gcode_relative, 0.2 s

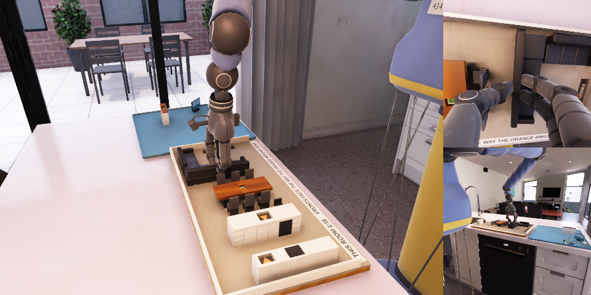R 783 -78 70, 2 -14 -99, 0 -99 14, 7, tips 0 -16 176, 15 14 178, -15 14 178. Base. Camera 991 678 515, -25 -86 -45, -96 29 -3

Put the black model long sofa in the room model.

G91 G1 X1.8 Y-3.3 Z-2.8 A2.0 B0.6 C0.0 S0.0
